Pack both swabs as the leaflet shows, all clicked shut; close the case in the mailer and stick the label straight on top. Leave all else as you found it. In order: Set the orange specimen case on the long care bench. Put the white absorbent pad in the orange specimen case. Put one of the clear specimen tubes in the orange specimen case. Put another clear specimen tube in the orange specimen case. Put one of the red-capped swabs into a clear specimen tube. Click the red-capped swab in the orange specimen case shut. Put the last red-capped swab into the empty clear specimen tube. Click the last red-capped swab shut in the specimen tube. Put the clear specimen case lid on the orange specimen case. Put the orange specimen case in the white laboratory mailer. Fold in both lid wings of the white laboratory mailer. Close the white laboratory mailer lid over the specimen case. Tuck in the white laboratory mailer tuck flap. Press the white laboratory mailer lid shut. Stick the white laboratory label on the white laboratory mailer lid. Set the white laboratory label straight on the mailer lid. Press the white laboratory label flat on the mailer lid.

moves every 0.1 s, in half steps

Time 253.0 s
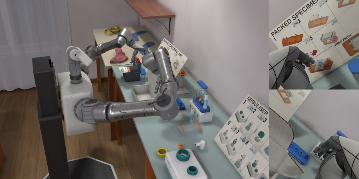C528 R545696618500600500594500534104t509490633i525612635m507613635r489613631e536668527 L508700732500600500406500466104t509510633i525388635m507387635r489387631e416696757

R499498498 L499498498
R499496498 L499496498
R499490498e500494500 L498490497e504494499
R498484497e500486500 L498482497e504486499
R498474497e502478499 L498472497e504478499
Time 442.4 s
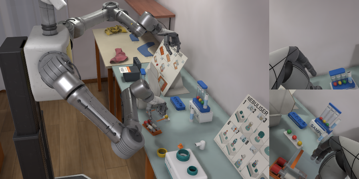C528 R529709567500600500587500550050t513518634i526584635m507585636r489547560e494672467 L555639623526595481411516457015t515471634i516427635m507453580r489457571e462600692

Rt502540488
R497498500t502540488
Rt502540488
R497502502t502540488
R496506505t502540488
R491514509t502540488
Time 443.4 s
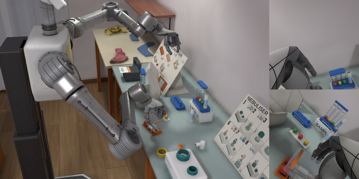C528 R526717572499600501587501550050t513518634i526584635m507585636r489547560e491677471 L555639624526595481411516457015t515471634i516427635m507453580r489457571e462600692

R487534517t502540488
R491530511t502540488
R494526505t502540488e495506506
R496522501t502540488
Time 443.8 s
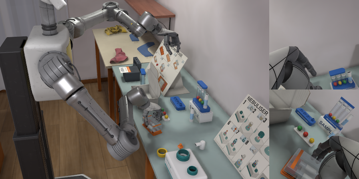C528 R524724574499600501587500550050t513518634i526584635m507585636r489547560e489680473 L555639624526595481411516457015t515471634i516427635m507453580r489457571e462600692

R497518500t502540488
R499518498t502540488
R499518498t501540488
R497516500t501540488
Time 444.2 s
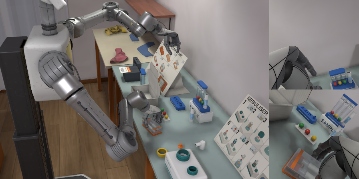C528 R524728574499600501587500550050t513518634i526584635m507585636r489547560e487682473 L555639624526595481411516457015t515471634i516427635m507453580r489457571e462600692

R497514500t501540488
R499512498t501540488
R499516498501500502500t501540487
R499518498t501540488
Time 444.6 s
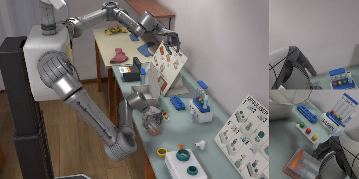C528 R524729575499600502587500550050t513517634i526584635m507584635r489547560e487682474 L554638623526595481411516457015t515471634i516427635m507453580r489457571e462600692

R498522497t501540488
R498522497t504540488m499479494
Rt504541488
Rt504541488m499480494
Rt504541488
Rt504541488
Rt504541488
Rt504541488
Rt504541488
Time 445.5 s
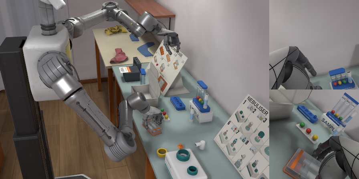C528 R525729575499600502586500550050t513517634i525584635m506584635r489547560e486683474 L555638623526595481411516457015t515471634i516427635m507453580r489457571e462600692

Rt504541488
R498520497t504541488
R498516497t504541488
R498512497t504541488
R498504497t504541488
R498494497t504541488
R498484497t504541488
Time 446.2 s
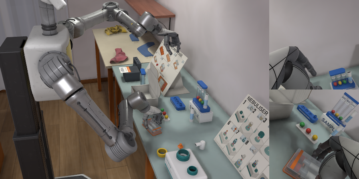C528 R525729575498600501587501550050t513517634i525584635m506584635r489547560e487682474 L555639624526595481411516457015t515471634i516427635m507453580r489457571e462600692

R496474498t504541488
R496468498t504541488e516486501
R496470498t504541488e516486501
R499478498t504541488e511490502
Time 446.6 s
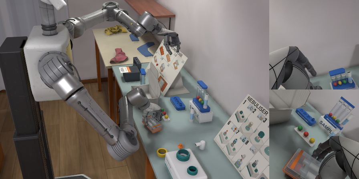C528 R524724574499600502587500550050t513517634i525584635m506584635r489547560e489681473 L555638624526595481411516457015t515471634i516427635m507453580r489457571e462600692

R499488498t504541488e507494503
Rt504541488
R499496498t504541488
Rt504541488
Rt504541488
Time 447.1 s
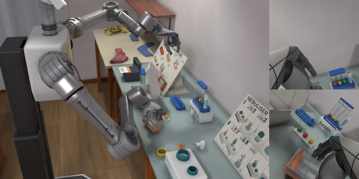C528 R524722574499600501587501550050t513517634i525584635m506584635r489547560e489680473 L555638624526595481411516457015t515471634i516427635m507453580r489457571e462600692

Rt504541488
R499494498t504541488
R499488498t504541488
R499474498t504541488
R497460500t504541488
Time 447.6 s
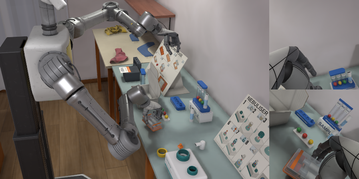C528 R524720574499600502587500550050t513517634i525584635m506584635r489547560e490679473 L555639624526595481411516457015t515471634i516427635m507453580r489457571e462600692

R497444500t504541488
R496432498t504541488
R494422499t504541488
R493420497t504541488e533466508
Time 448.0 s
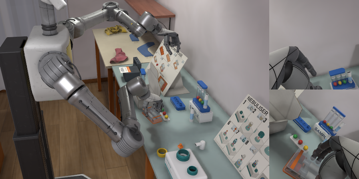C528 R524707574499600502587500550050t513517634i525584635m506584635r489547560e494675474 L555639624526595481411516457015t515471634i516427635m507453580r489457571e462600692

R493430497t504541488e530466508
R494448499t504541488
R496468498t504541488
Rt504541488
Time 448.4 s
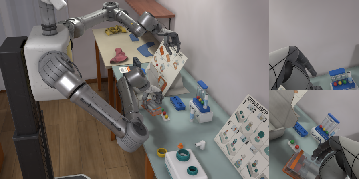C528 R523696574499600502587500550050t513517634i525584635m506584635r489547560e498670475 L555639624526595481411516457015t515471634i516427635m507453580r489457571e462600692

Rt504541488
R497498500t504541488
Rt504541488
Rt504541488
Rt504541488 B500501500
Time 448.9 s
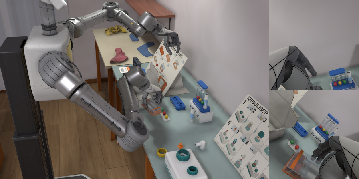C528 R523695574499600501587500550050t513517634i525584635m506584635r489547560e499670475 L555639624526595481411516457015t515471634i516427635m507453580r489457571e462600692

Rt504541488 B499503500
Rt504541488 B498504500
Rt504541488 B497505499
Rt504541488 B497506499
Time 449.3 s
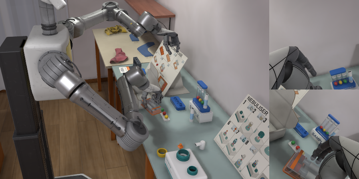C528 R522695575499600501587501550050t513517634i525584635m506584635r489547560e498670476 L554639625526595481411516457015t515471634i516427635m507453580r489457571e461600693

Rt504541488 B496508499
Rt504541488 B496509500
Rt504541488 B496509500
Rt504541488 B496509499
